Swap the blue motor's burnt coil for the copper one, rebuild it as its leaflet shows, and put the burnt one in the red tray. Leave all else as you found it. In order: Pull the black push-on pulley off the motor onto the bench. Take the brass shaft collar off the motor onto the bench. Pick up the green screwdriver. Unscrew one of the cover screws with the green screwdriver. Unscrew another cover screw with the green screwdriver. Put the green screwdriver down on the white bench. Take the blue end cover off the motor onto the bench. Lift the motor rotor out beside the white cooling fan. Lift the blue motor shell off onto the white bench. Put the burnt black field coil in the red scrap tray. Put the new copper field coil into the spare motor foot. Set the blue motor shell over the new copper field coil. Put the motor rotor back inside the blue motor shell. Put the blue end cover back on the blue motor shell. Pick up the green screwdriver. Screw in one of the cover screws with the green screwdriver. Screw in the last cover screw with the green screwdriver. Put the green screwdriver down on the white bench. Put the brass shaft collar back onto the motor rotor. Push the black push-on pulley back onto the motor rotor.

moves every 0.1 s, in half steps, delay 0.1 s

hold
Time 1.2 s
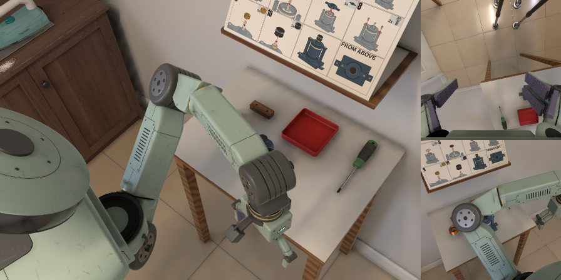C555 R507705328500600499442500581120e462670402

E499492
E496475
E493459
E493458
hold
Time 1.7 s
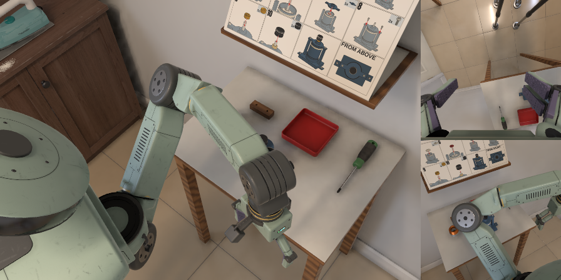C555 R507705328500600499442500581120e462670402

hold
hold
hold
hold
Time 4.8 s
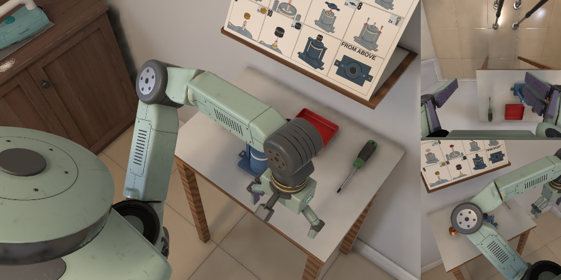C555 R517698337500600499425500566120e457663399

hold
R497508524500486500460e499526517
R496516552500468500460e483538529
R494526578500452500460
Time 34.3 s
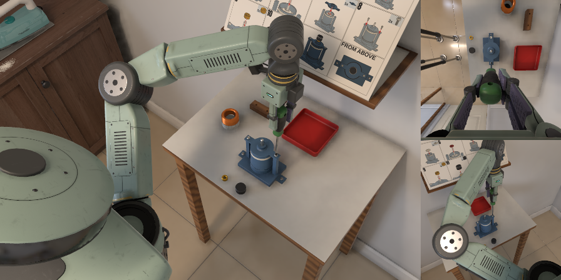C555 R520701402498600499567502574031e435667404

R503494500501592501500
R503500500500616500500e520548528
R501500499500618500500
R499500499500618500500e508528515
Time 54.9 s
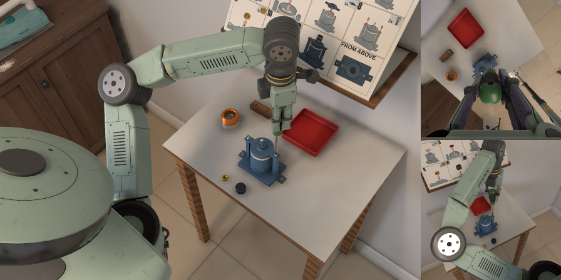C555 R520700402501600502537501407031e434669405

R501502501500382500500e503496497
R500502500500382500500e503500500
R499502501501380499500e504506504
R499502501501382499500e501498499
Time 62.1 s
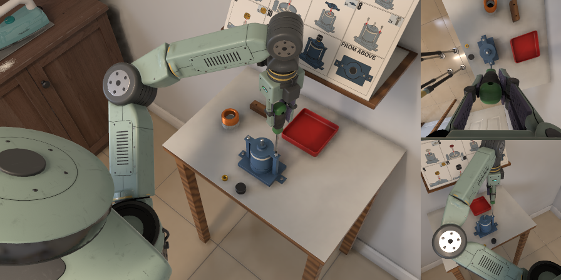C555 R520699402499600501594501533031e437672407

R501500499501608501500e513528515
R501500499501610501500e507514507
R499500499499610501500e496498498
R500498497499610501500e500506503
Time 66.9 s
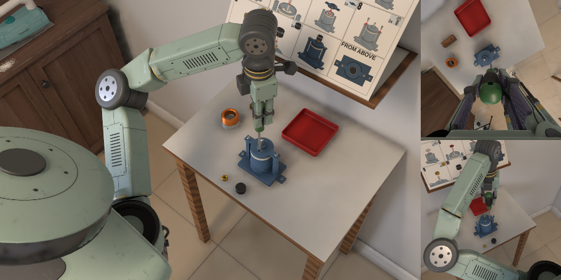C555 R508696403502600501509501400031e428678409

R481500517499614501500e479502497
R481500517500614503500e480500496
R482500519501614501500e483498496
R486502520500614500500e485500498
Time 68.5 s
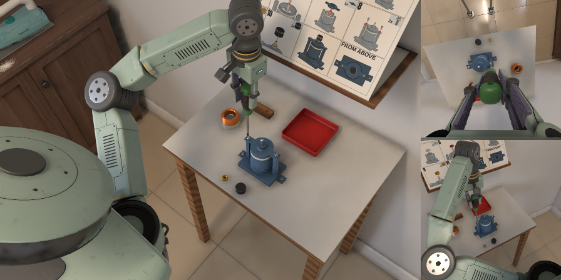C555 R502698418499600499437500578031e423678408

hold
R500504497
R502508496
R502510496
R501510499
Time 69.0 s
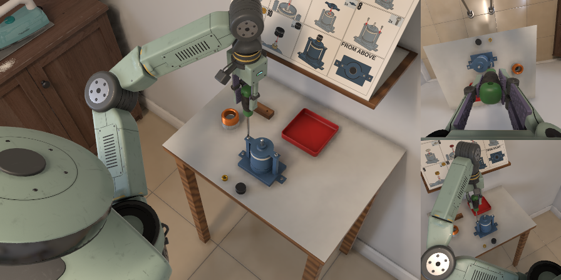C555 R502699417499600499437500578031e422678409

R500510500
R499508501500492500500
R500506500499452499500
R501504499499406499500e481466479
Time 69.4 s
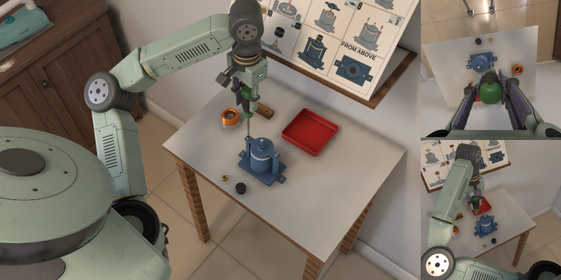C555 R502701417499600499433500574031e422679409

R501504499499382499500
R501504499499378499500
R503504500499378499500e488470481
R503504500497378500500e493484490
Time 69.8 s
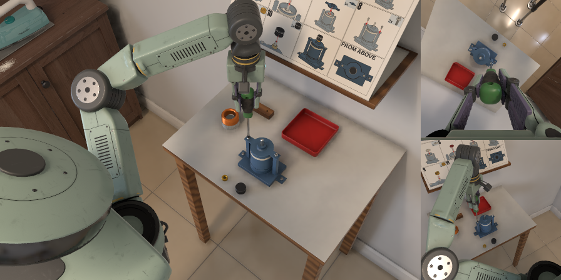C555 R502701417501600499400501501031e418671404

R501504501499376499500e496496496
R501504501499376499500e497506503
R501504501499378499500e500514508
R501504501499376499500e498508504
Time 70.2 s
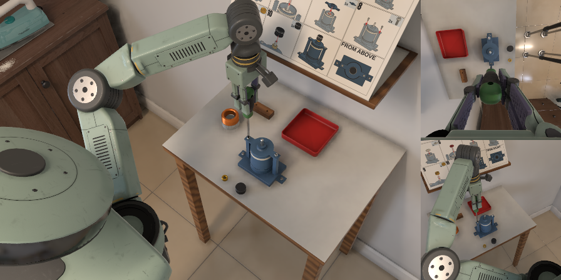C555 R502701417501600500437501422031e417669402

R499504501499378499500e496504501
R499504501499376499500e497506503
R499504501499378499500e497506503
R500504500499376499500e499498499
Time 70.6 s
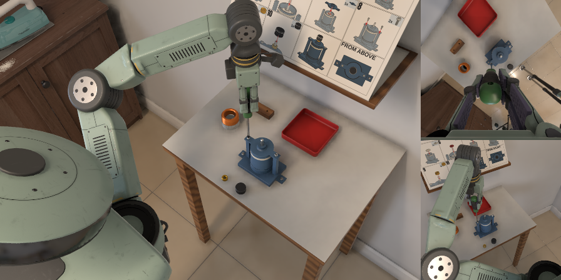C555 R502701418501600501520501402031e417669403

R500504500499376499500e499498499
R499504499499378499500e499498499
R499504499499378499500e499498499
R499504499499376499500e503504503
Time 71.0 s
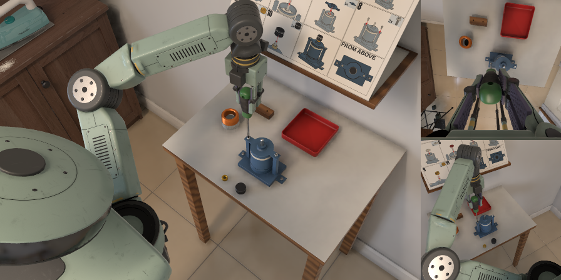C555 R502701418500600502593501464031e417668402

R500504500499378499500e504506504
R500504500499378499500e503500500
R500504497500376500500e503502503
R500504497500376500500e504506504
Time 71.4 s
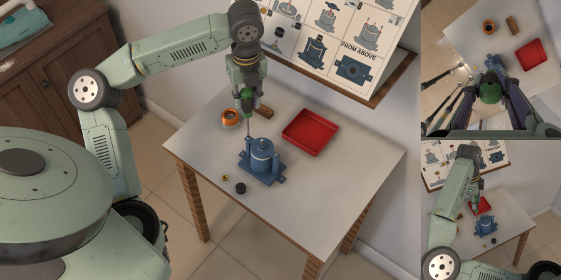C555 R502701418499600502587500549031e418668402

R501504499500376500500e501498499
R500504500499384499500
R500504500499424499500
R500504500500470500500
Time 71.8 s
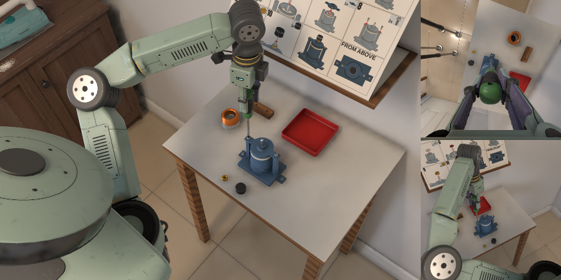C555 R502701417498600500533500594031e418666401

hold
hold
R500496500
R500490500500508500500
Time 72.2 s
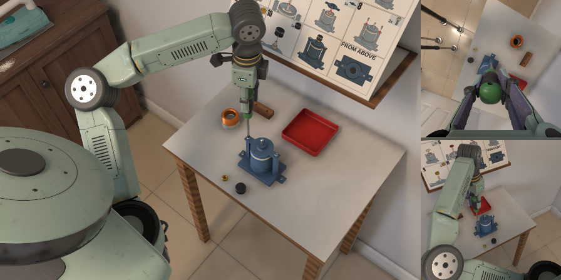C555 R502701417498600500528500596031e418665400

R500490500500548500500
R500494500500592500500e510540529
R501500501499616501500
R501500501499618501500
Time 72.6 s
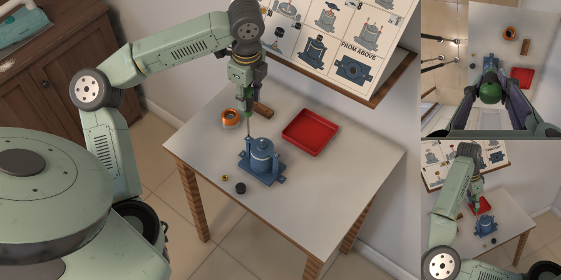C555 R502699417499600501566500575031e419668402

R501500501500618500500
R501500501500616500500e506522513
R503500500501618501500e501506504
R501498499501618501500e499502501
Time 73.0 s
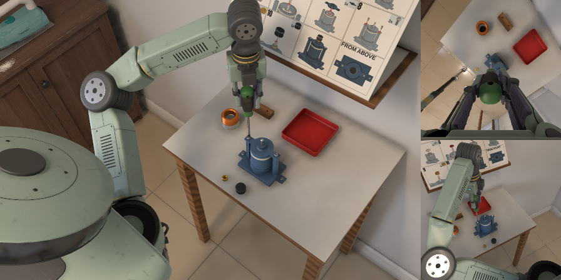C555 R502700418500600502599500489031e421676407

R500500500500618500500e496500498
R500500500499616501500e496500498
R500500500499616501500e497500500
R501500499500620500500e497500500
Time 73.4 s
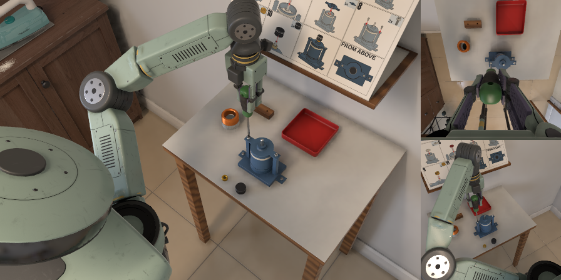C555 R502699418501600501566500425031e420677407

R500500500500618500500e500506503
R501498499500618500500e500500500
R501500499500620500500e501496499
R500500500501620501500e503500500
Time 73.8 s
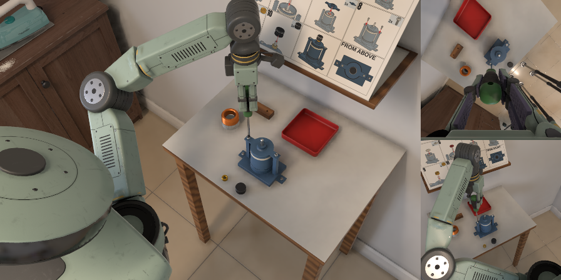C555 R502699417502600500486500401031e420677408

R500500500500620500500e503500500
R501500499499618501500e505504503
R499500499499618501500e503498500
R499500499500620500500e501494499
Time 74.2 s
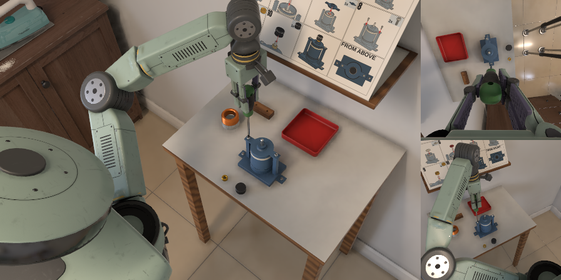C555 R502700417501600498416500445031e421677408

R499498499500620500500e503500500
R499498499501612501500e503496497
R500504500501572501500e499492496
R500506500500526500500
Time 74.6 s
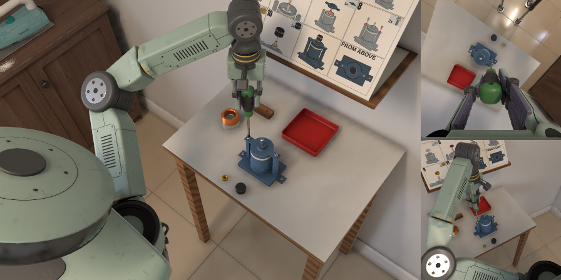C555 R502700417500600499403500526031e421676407

R500508500
R500508500500492500500
R500506500499454499500
R500504500499410499500
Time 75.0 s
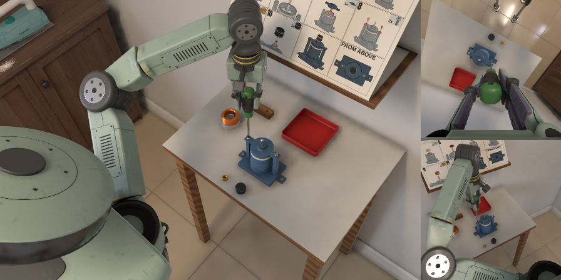C555 R502701417500600499403500523031e420676407

R501504501499384499500e486468478
R503504500499380499500e490470480
R503504500499382499500e493484490
R500504500499380499500e495496497
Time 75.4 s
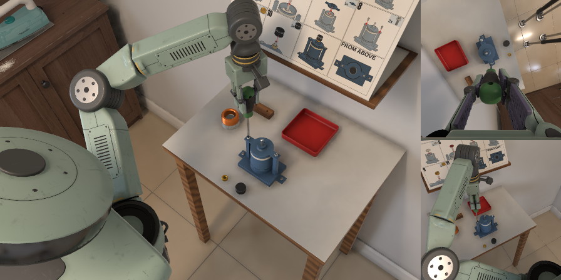C555 R502701417501600499416501446031e418670403

R500504500499380499500e496498498
R501504501499378499500e497502500
R501504501499378499500e501506504
R499504501499380499500e500506503
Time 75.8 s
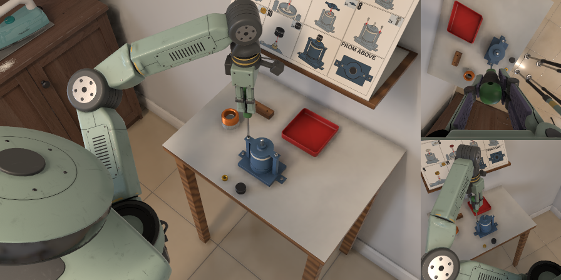C555 R502701418501600501487501401031e417669402

R499504501499382499500e497502500
R500504500499380499500e500506503
R500504500499378499500e499498499
R500504500499380499500e499498499
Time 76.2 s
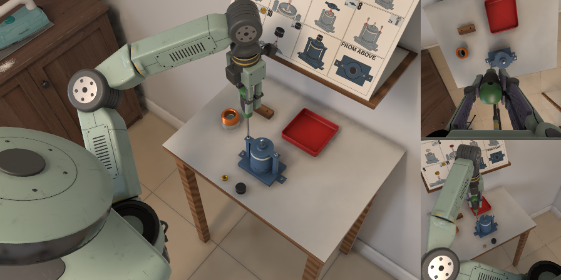C555 R502701418501600502565501424031e417669402

R497504500499378499500e500504503
R499504499499380499500e503504503
R499504499499380499500e501502501
R499504499500382500500e504506504
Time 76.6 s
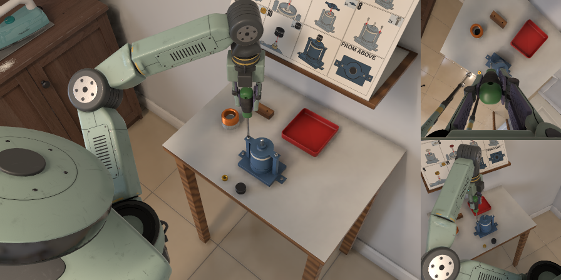C555 R502701418499600502600500510031e418668402

R499504499500378500500e503498500
R500504500499378499500e500494497
R500504500499382499500e500496497
R501504499500388500500e499488490
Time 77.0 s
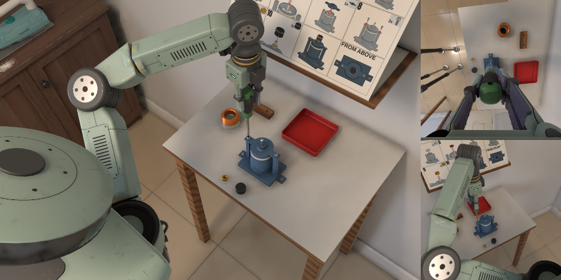C555 R501701418499600501558500582031e418667402

R501504499500426500500
R499504499500470500500
R500504500
hold
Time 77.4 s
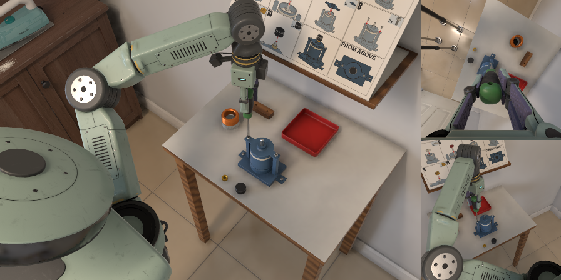C555 R501701417498600501528500596031e418665400

R500502500
R500496500
R500490500500508500500
R500490500499548501500
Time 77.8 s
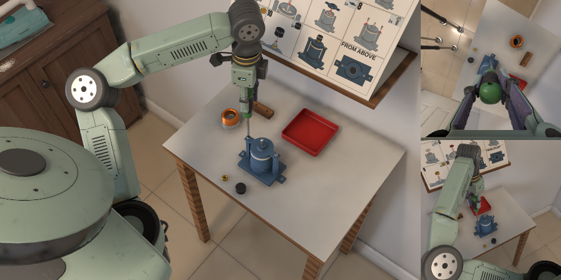C555 R501700417498600500530500595031e418665400

R503494500499590501500
R501500501500614500500
R501500501500618500500e512550532
R500500500500620500500
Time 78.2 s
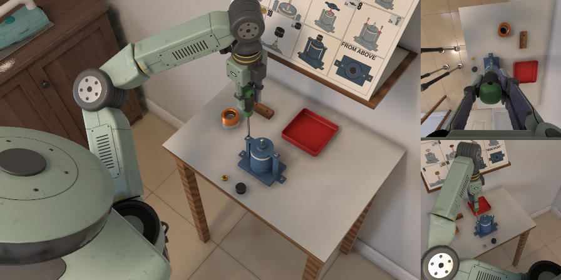C555 R502699418499600501580500559031e419670404

R501500501501616501500e506522513
R501500501501620501500e497498500
R500500500500620503500e496498498
R501500499499618501500e497500500
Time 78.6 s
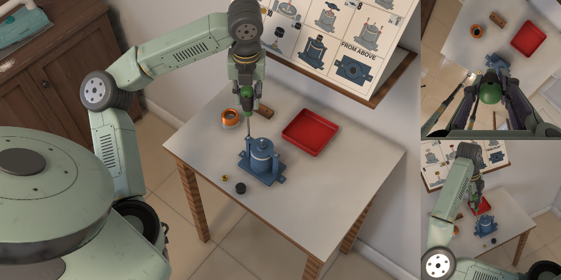C555 R502699418500600502598501478031e421676407

R503500500500618500500e499506501
R501498501500618500500e499504501
R501500499500620500500e499502501
R501500499499620501500e500500500
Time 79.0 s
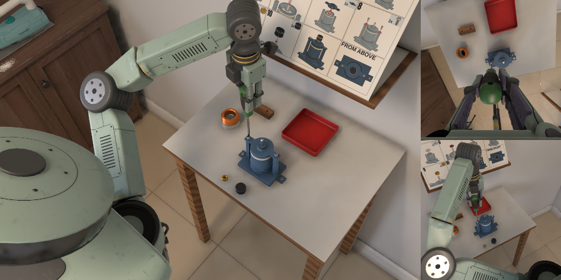C555 R502699418502600501538501408031e420677408

R501500499499618501500e499498499
R500500500500618500500e500500500
R499500499500618500500e503504503
R500500497500620500500e503500500
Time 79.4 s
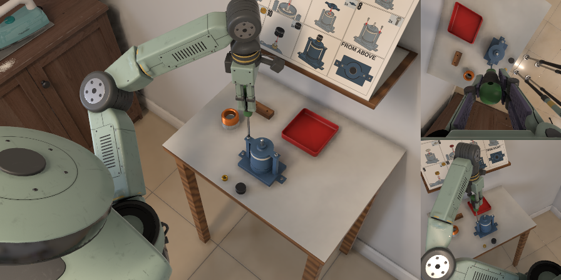C555 R502699417502600500456501410031e420677408

R501498499500620500500e503498500
R499498499501618501500e501496499
R499500499501620501500e503498500
R499500499500620503500e506500500
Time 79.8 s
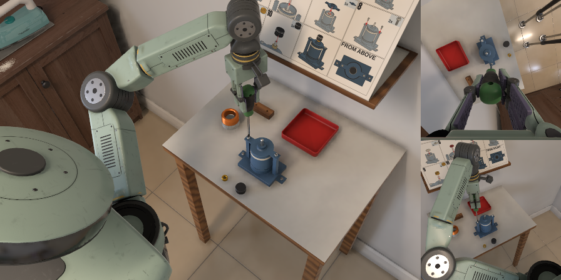C555 R502699417501600499407501464031e421677408

R500500500499614501500e503494497
R500504500499574501500
R497506500500528500500
R500508500e494500500
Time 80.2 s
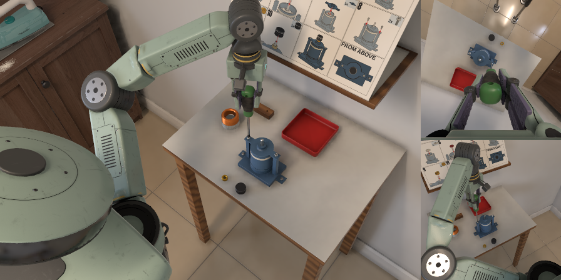C555 R502700417500600498404500527031e421676408

R500508500500492500500
R501504499500454500500
R501504499499410499500e487478485
R501504501499384499500
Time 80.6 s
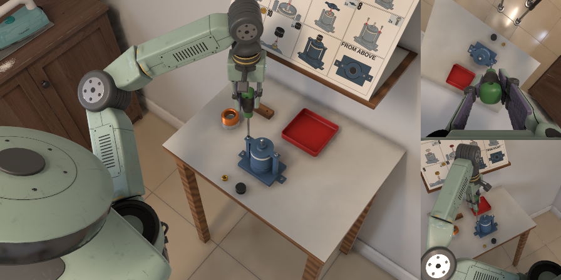C555 R502701417500600499400500507031e420675407

R501504501499380499500
R501504501499382499500e492484488
R500504500499380499500e497502500
R501504501499378499500e499504501
